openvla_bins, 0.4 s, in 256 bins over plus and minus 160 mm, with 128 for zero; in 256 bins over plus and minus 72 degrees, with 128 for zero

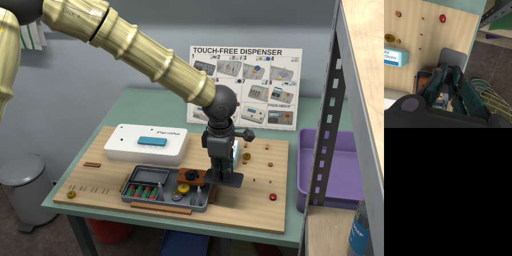R 86 123 1029, 9 80 60, -30 60 -74, 13. Base. Camera 866, -8 -80 -59

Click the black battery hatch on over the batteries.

47 111 138 128 126 127 0 128 128 128
